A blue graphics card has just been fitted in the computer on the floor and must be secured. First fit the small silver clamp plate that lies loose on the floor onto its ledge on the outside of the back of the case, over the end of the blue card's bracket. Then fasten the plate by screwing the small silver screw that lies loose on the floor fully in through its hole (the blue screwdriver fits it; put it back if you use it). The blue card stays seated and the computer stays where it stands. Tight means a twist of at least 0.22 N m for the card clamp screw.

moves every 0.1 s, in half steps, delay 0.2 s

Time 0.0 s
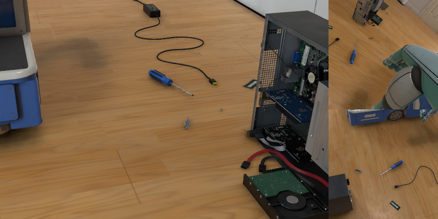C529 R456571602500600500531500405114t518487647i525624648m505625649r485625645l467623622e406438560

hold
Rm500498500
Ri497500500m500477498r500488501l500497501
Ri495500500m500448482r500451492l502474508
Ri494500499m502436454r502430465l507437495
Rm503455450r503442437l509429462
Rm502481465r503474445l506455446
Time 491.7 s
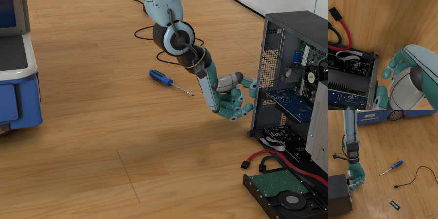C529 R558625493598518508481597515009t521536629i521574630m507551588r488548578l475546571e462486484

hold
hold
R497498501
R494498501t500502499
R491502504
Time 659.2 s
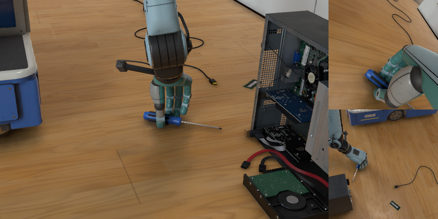C529 R503641497500600500513500599019t519538647i525575649m504574649r485571644l468573630e476478468

hold
Rt500514496i499492498m500495499
hold
R500498500
R500492500i500493498
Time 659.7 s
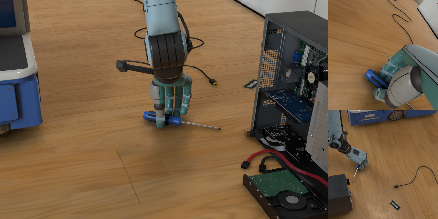C529 R503641497500600500512500599019t519538648i525575649m505574649r485571644l467572630e476478468

R500486500t500513496m500496498r500499500
R500482500t500512496i500494498
R500484500t499511497
hold
R500492500t500513497
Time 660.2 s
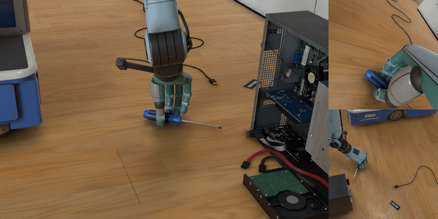C529 R503639497500600500513500599019t519538648i525575649m505574649r485571645l467572630e476476468

R500496500t500514496i500493499r500498499
hold
Rt500513496
Rt500511497i499494498r500499500
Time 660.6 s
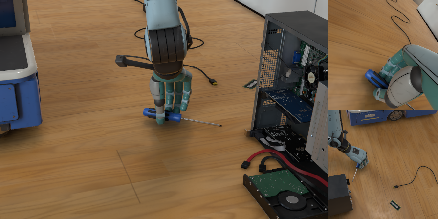C529 R503638497500600500513500599019t518538648i525575649m505574649r485571644l467572630e477475468

Rt500510497i499495498m500497499
Rt500508498i500496499
hold
hold
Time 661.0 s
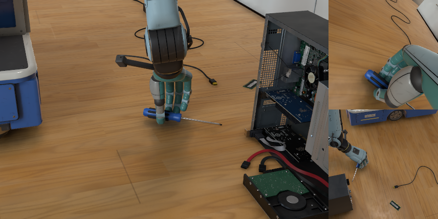C529 R503638497500600500513500599019t518538648i525575649m505574649r485571644l467572630e477475468

hold
hold
Rt499508498i500497499m500498500
Rt499507498
hold
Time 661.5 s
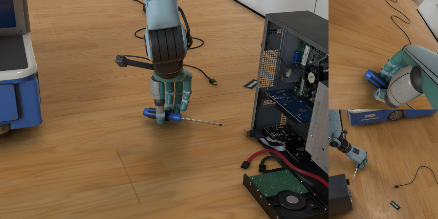C529 R503638497500600500513500599020t518537648i525575649m504574649r485571644l467572630e477475468

hold
Rt499506498
hold
hold
Rt500509498i500496499m500498499
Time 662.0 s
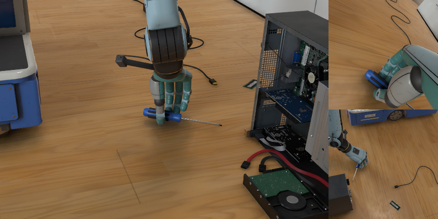C529 R503638497500600500513500599020t518537648i525575649m504574650r485571645l467572630e477475468

Rt500515496i499493498m500496498
Rt501524492i499489496m501494497r501497499
Ri499488496m501493497
Rt501523492i500487496l500499500
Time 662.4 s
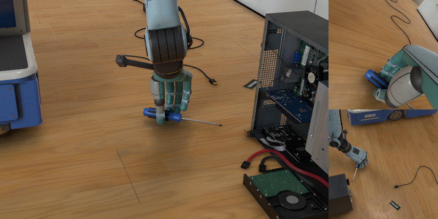C529 R503638497500600500513500599018t518538648i525575649m504574649r485571645l467572630e477475468

Rt501524491m500492497
hold
hold
hold
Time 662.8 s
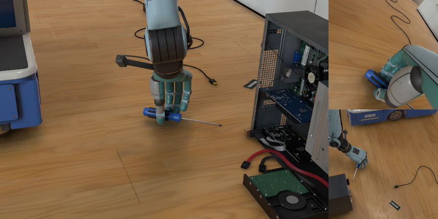C529 R503638497500600500513500599018t519539647i526575649m504574649r486571644l467571630e477475468

hold
Rt501523492
hold
Rt501522493i499488497m501493498
hold
Rt500521493
Rt500519494i499489497m500494498
Rt500517495i499490497r500498499
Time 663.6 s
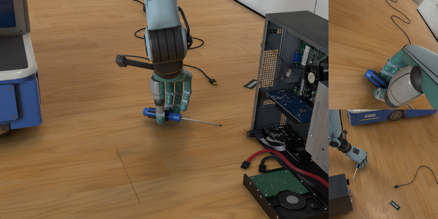C529 R503638497500600500513500599018t519539648i525575649m505574649r486571644l467571630e477475468

Rt500516495i500491497
Rt500515495m500495498
Rt500514495i500492497r500499500
Ri499493498
